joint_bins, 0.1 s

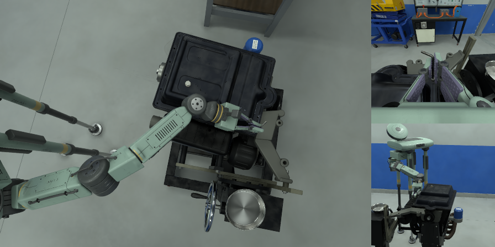R joints -63 109 -126 45 -124 57 89, 506 833 1019, 72 61 -32, 65 -76 0, 4. Torso joints 617. Camera 476 552 1885, -14 9 -99, 56 83 0

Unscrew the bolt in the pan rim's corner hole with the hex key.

130 125 135 130 119 130 129 0 129
